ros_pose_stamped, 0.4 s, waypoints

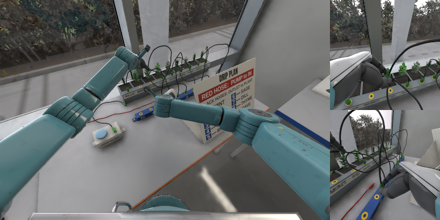R 603 11 112, 52 40 -75, 65 -76 5, 2, tips 13 34 124, 16 58 126, 7 45 65. L 763 101 195, 40 -52 -76, -81 -59 -2, 2, tips 13 -35 124, 16 -59 126, 7 -44 66. Base. Head 0 50. Camera 147 0 553, 64 0 -77, 0 -100 0
right_pose: {position: {x: 0.6034, y: 0.0106, z: 0.1119}, orientation: {x: -0.876, y: -0.332, z: -0.336, w: 0.100}}
right_gripper: {position: 0.0021}
right_thumb: {thumb_x: 0.0126, thumb_y: 0.0341, thumb_z: 0.1239}
right_index: {index_x: 0.0158, index_y: 0.0578, index_z: 0.1258}
right_middle: {middle_x: 0.0069, middle_y: 0.0446, middle_z: 0.0649}
left_pose: {position: {x: 0.7631, y: 0.1009, z: 0.1948}, orientation: {x: 0.834, y: -0.427, z: 0.315, w: 0.151}}
left_gripper: {position: 0.0016}
left_thumb: {thumb_x: 0.0130, thumb_y: -0.0349, thumb_z: 0.1241}
left_index: {index_x: 0.0159, index_y: -0.0589, index_z: 0.1258}
left_middle: {middle_x: 0.0066, middle_y: -0.0440, middle_z: 0.0659}
base: {forward: 0.0000, left: 0.0000, turn_left: 0.000}
head: {pan: 0.000, tilt: 0.871}

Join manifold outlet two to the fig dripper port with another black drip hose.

right_pose: {position: {x: 0.6154, y: 0.0186, z: 0.0859}, orientation: {x: -0.874, y: -0.302, z: -0.362, w: 0.123}}
right_gripper: {position: 0.0000}
right_thumb: {thumb_x: 0.0137, thumb_y: 0.0402, thumb_z: 0.1229}
right_index: {index_x: 0.0171, index_y: 0.0502, index_z: 0.1233}
right_middle: {middle_x: 0.0069, middle_y: 0.0446, middle_z: 0.0657}
left_pose: {position: {x: 0.7691, y: 0.0969, z: 0.1368}, orientation: {x: 0.825, y: -0.416, z: 0.342, w: 0.171}}
left_gripper: {position: 0.0003}
left_thumb: {thumb_x: 0.0153, thumb_y: -0.0407, thumb_z: 0.1227}
left_index: {index_x: 0.0167, index_y: -0.0524, index_z: 0.1236}
left_middle: {middle_x: 0.0065, middle_y: -0.0440, middle_z: 0.0661}
base: {forward: -0.0002, left: -0.0002, turn_left: 0.000}
